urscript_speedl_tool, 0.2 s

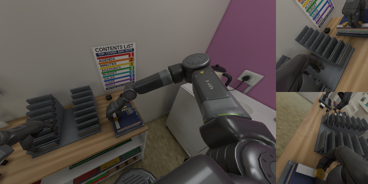R -135 504 311, 0 100 0, -98 0 -20, 19, tips 12 28 124, 24 60 125, 6 62 126, -10 41 57, -22 41 51. L -391 420 157, 0 100 0, -10 0 -99, 62, tips 15 -8 124, 24 -85 125, 6 -85 125, -10 -41 66, -21 -39 60. Base. Camera 582, 0 67 74, 100 -1 0

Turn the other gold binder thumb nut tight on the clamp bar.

speedl(in_tool([-0.002, 0.001, 0.001, 0.00, -0.01, 0.83]), a=5) # right
rq_move(246) # right
set_thumb([0.005, 0.011, 0.000]) # right
set_index([0.000, -0.005, 0.000]) # right
set_middle([-0.002, -0.005, 0.000]) # right
set_ring([-0.005, 0.002, 0.003]) # right
set_little([0.000, 0.000, 0.000]) # right
speedl(in_tool([0.000, 0.000, 0.000, 0.00, 0.00, 0.00]), a=5) # left
rq_move(90) # left
set_thumb([0.000, 0.000, 0.000]) # left
set_index([0.000, 0.000, 0.000]) # left
set_middle([0.000, 0.000, 0.000]) # left
set_ring([0.000, 0.000, 0.000]) # left
set_little([0.000, 0.000, 0.000]) # left
set_base([0.000, 0.000, 0.00])
